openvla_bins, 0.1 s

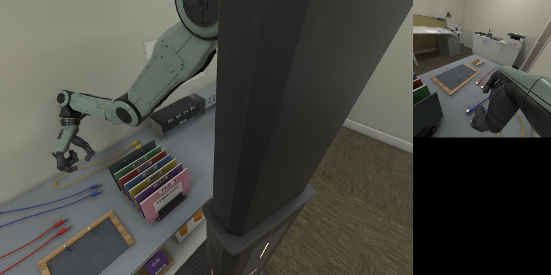R -491 111 784, 36 82 44, -46 57 -68, 21, tips 22 28 129, 23 85 130, 8 52 90, -13 48 80. Base. Camera 1552, 0 -74 -67

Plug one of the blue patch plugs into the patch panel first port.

128 134 133 128 128 128 47 128 128 128 128 128 128 128 128 128 128 128 128 128 128 128
